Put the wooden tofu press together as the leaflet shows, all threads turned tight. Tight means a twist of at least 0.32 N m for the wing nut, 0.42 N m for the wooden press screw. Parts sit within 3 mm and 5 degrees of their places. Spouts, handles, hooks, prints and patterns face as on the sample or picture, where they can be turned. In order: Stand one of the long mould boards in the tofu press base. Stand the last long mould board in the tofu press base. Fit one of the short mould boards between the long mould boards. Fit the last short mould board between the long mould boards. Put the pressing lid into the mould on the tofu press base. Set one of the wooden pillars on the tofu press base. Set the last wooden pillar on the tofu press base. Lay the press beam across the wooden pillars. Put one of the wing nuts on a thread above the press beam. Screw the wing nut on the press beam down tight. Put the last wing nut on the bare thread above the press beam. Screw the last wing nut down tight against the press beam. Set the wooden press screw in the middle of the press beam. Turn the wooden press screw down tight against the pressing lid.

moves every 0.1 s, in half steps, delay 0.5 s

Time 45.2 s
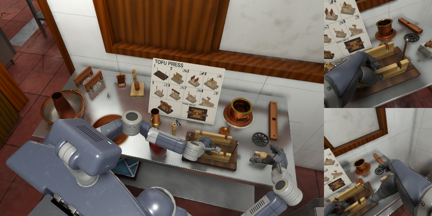C552 R603729367460564565585500553096t515488623i521606624m504606625r487607622l472604602e553744279 L557773391539592492480501402008t515465625i523442626m506442625r490457556l478458551e459723400

Lt500501500i500499500m500499500
L497502498t500502500i500498500m500498500
Lt500503500i500496500m500496500
Lt500504500i500495500m500495500
Lt500505500i500495500r500502504l501502503
Lt500503500r500501504l501503505
Li500499500r500502507l500501503
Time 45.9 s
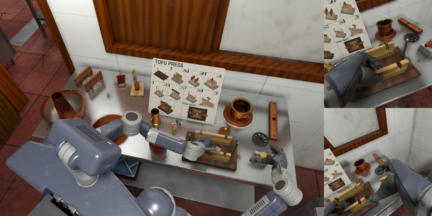C552 R603729367460564565585500553096t515488623i521606624m504606625r487607622l472604602e553744279 L557773391540592492480501402010t515466625i524441626m507441625r490457556l478458551e459723400

Ll500501505
Lr500500503
Lt500499500r500500502l501501504
L497496501r500500502
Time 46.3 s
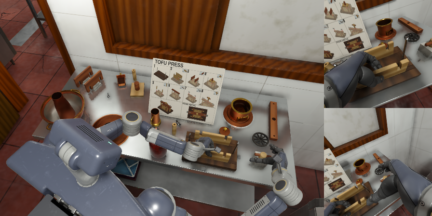C552 R603729367460564565585500553096t515488623i521606624m504606625r487607622l472604602e553744279 L557773391539592492480500402020t515471625i524436626m507436625r490458558l478459552e459723400

L497486501r500500502
L496474500
L497468498r500500501e503480502
L497470498
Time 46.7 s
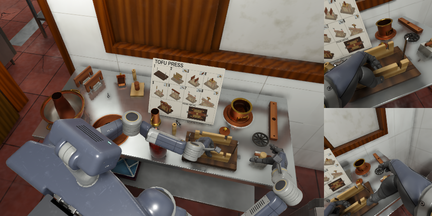C552 R603729367460564565585500553096t515488623i521606624m504606625r487607622l472604602e553744279 L557773391539592492480501402021t515471625i524435626m507435625r490459564l478461558e459723400

L497482501
hold
hold
L497498498
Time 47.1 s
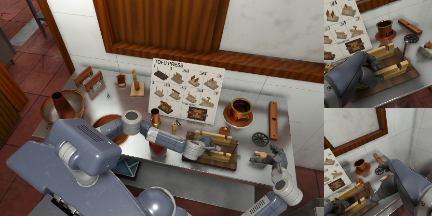C552 R603729367460564565585500553096t515488623i521606624m504606625r487607622l472604602e553744279 L557770391539592492480501402020t515471625i524435626m507435625r490459566l479461560e459722401

L497496498t500501500
L496484500
L492468502
L480448511501496498500
L463434525500492500500
L442442541500490500500e467472541
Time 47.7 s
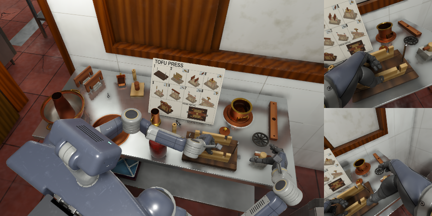C552 R603729367460564565585500553096t515488623i521606624m504606625r487607622l472604602e553744279 L557767391539592492480501402020t515471625i524435626m507435625r490460566l479461560e459719401

L425460554500486500500e453480551
L415480560500484500500e443494552
L412492562499484502500e437506550
L412502562499482502500e432508547
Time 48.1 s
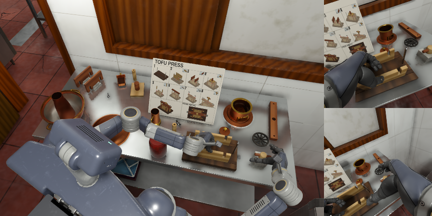C552 R603729366460564565585500553096t515488623i521606624m504606625r487607622l472604602e553744279 L555760392540591493481501402021t515471625i524435626m507435625r490460566l479461560e458717403

L413506563500482500500e433508540
L414508562500484500500e428508537
L412508562499484502500e429508531
L412506562501482503500e427510527
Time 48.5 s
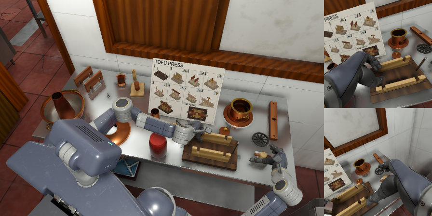C552 R603728367460564565585500553096t515488623i521606624m504606625r487607622l472604602e553744279 L538751405541591498492501400021t515471625i524435626m507435625r490460566l479461560e444714416

L413506563501482503500e424508524
L414506562500484500500e423508518
L414506562500484500500e421512513
L413508563500482500500e422508508
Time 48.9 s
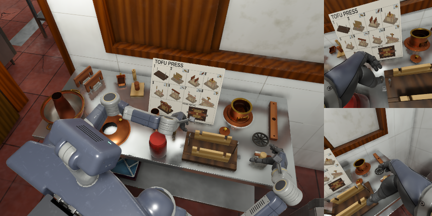C552 R603729367460564565585500553096t515488623i521606624m504606625r487607622l472604602e553744279 L520752419540591502505500400021t515471625i524435626m507435625r490460566l479461560e428715425

L413508563499482502500e424502505
L413506563499482502500e422508499
L414506562500484500500e422506495
L413506561500484500500e423506491
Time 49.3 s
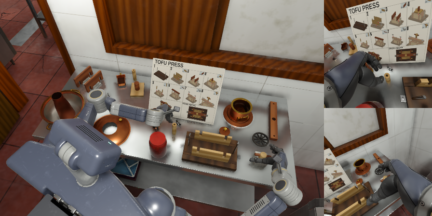C552 R603729367460564565585500553096t515488623i521606624m504606625r487607622l472604602e553744279 L503754431539592507516501401021t515471625i524435626m507435625r490460566l479461560e415717428

L412506562500482500500e432506487
L413506563500482500500e435502484
L413508563501484503500e436500482
L414506562501484503500e440504480
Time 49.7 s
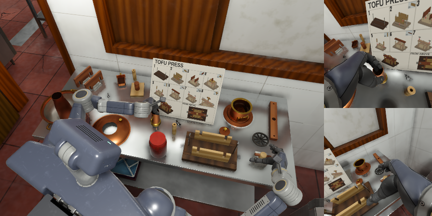C552 R603729367460564565585500553096t515488623i521606624m504606625r487607622l472604602e553744279 L484755445538592512529500404021t515471625i524435626m507435625r490460566l479461560e397719429

L414506562500482500500e446504478
L413506563500482500500e453506478
L413506563500482500500e459504479
L414506562500482500500e461498480
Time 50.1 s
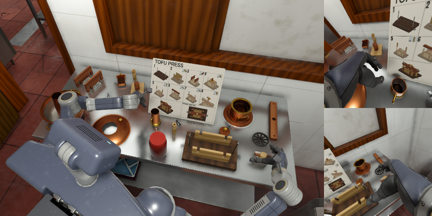C552 R603729367460564565585500553096t515488623i521606624m504606625r487607622l472604602e553744279 L466757459536592516541500409021t515471625i524435626m507435625r490460566l479461560e381720426

L414506562500484500500e467500481
L414506562502484501500e475504483
L414506562502482501500e480502486
L414506562500482500500e486496492
